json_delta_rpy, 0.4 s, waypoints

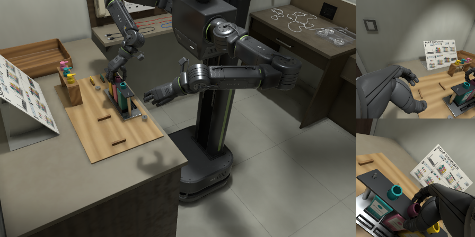R 465 -22 943, 0 -2 -100, 100 1 0, 41, tips 13 9 105, 20 63 106, 6 63 105, -9 36 47, -18 35 43. L 440 294 1058, 0 -66 -75, -100 0 0, 42, tips 12 -12 104, 20 -67 105, 5 -66 105, -9 -34 55, -18 -33 50. Base. Camera 818 1045 1698, -41 -63 -66, -86 51 4

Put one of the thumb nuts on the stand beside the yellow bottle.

{"right": {"position": {"x": 6.3, "y": -18.6, "z": 39.4}, "rotation": {"roll": 0.4, "pitch": -0.2, "yaw": 8.7}, "grip": 0.71, "thumb": {"thumb_x": 0.0, "thumb_y": -6.1, "thumb_z": 0.0}, "index": {"index_x": 0.0, "index_y": 11.3, "index_z": 0.0}, "middle": {"middle_x": 0.0, "middle_y": 10.6, "middle_z": 0.6}, "ring": {"ring_x": 0.0, "ring_y": -1.7, "ring_z": 4.7}, "little": {"little_x": 0.5, "little_y": -2.2, "little_z": 3.6}}, "left": {"position": {"x": -0.1, "y": -0.1, "z": 0.1}, "thumb": {"thumb_x": 0.5, "thumb_y": -0.3, "thumb_z": 0.0}, "index": {"index_x": 0.0, "index_y": 0.2, "index_z": 0.0}, "ring": {"ring_x": -0.1, "ring_y": 0.0, "ring_z": 0.0}, "little": {"little_x": 0.1, "little_y": 0.4, "little_z": -0.1}}, "base": {"forward": 0.3, "left": 0.1, "turn_left": 0.0}}
